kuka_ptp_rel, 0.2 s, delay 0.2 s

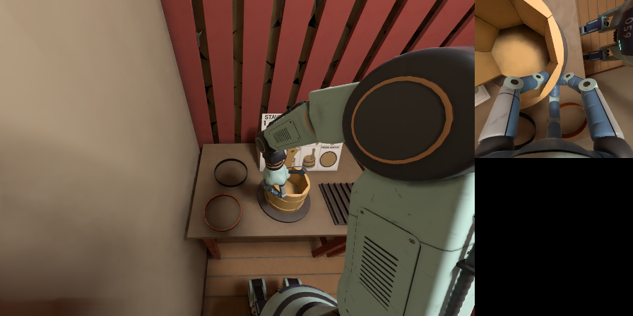R joints -14 18 116 -16 55 -112, 354 40 136, -20 -25 -95, -73 68 -2, 8, tips 0 -17 147, 8 5 145, -8 5 145. Torso joints 273. Base. Camera 50 209 700, 65 -1 -76, -2 -100 0

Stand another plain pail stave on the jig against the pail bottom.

GRIP(15.1)
SET_thumb({thumb_x 0.0, thumb_y -12.0, thumb_z 3.6})
SET_index({index_x 5.1, index_y 5.8, index_z 1.5})
SET_middle({middle_x -4.9, middle_y 5.6, middle_z 1.4})
